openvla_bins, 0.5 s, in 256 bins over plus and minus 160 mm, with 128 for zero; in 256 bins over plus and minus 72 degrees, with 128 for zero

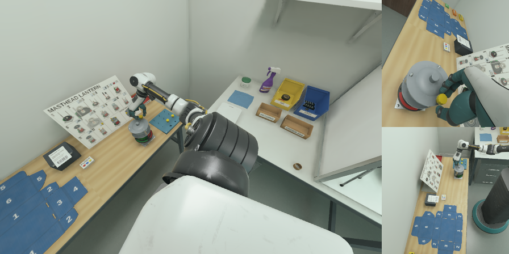R -301 -66 764, 1 58 81, -85 44 -31, 23, tips 15 28 124, 24 66 126, 6 66 126, -10 40 66, -22 39 60. Base. Head -69 54. Camera 1553, 0 -59 -81

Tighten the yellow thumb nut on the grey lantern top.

129 129 126 127 102 93 60 128 128 128 128 128 128 128 128 128 128 128 128 128 128 128 128 128 128 128 128
